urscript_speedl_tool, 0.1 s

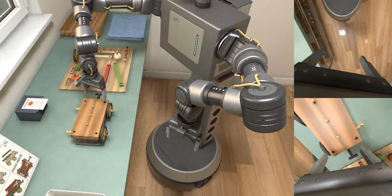R -264 861 861, 0 100 -1, -91 0 42, 100. L 138 820 551, 0 100 0, 85 0 -53, 110. Base. Camera 1761, 0 72 69, 100 0 0

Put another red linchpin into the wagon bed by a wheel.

speedl(in_tool([0.000, 0.000, 0.000, 0.00, 0.00, 0.00]), a=5) # right
rq_move(24) # right
speedl(in_tool([0.000, 0.000, 0.000, 0.00, 0.00, 0.00]), a=5) # left
rq_move(0) # left
set_base([-0.038, 0.000, -0.19])
